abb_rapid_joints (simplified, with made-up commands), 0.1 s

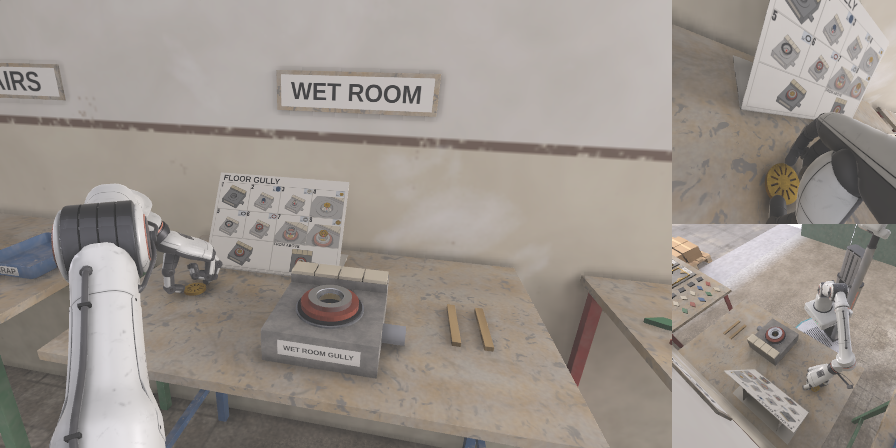R joints -61 46 60 -62 80 66, 525 594 8, 0 0 -100, 97 -24 0, 30, tips 23 31 158, 23 102 158, 9 63 97, -14 58 86, -30 57 78. Torso joints 395. Base. Camera 4 -256 548, 76 55 -35, 60 -80 3
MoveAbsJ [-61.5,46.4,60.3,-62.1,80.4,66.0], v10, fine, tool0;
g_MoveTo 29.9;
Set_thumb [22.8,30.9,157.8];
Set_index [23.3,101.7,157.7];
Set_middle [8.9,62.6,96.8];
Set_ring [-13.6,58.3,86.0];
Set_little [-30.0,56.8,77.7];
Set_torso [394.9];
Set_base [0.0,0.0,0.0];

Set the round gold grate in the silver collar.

MoveAbsJ [-61.5,46.3,60.3,-62.1,80.6,65.9], v10, fine, tool0;
g_MoveTo 14.9;
Set_thumb [22.8,40.9,154.8];
Set_index [24.3,92.7,154.8];
Set_middle [8.9,62.5,95.0];
Set_ring [-14.7,59.2,84.2];
Set_little [-30.1,57.8,76.9];
